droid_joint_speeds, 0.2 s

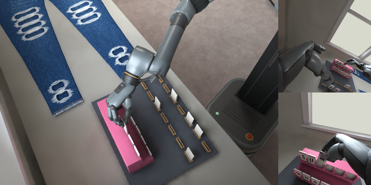R joints 37 42 -33 74 40 -37 55, 773 -268 201, 30 44 -85, 94 -31 17, 0, tips 17 40 124, 24 56 125, 6 54 125, -14 43 56. L joints 3 66 2 121 -101 39 -115, 528 152 398, 23 -85 -47, -96 -26 0, 96, tips 17 13 122, 29 -106 124, 6 -107 125, -18 -107 121. Torso joints 690. Camera 950 14 946, -34 -37 -86, -69 72 -4

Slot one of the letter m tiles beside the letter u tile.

[0.11, -0.03, -0.10, -0.08, -0.04, -0.13, -0.05, 1.00, 0.000, 0.000, 0.000, 0.000, 0.000, 0.000, 0.000, 0.000, 0.000, 0.000, 0.000, 0.000, 0.00, 0.00, 0.00, 0.00, 0.00, 0.00, 0.00, 0.00, 0.000, 0.000, 0.000, 0.000, 0.000, 0.000, 0.000, 0.000, 0.000, 0.000, 0.000, 0.000, -0.001]
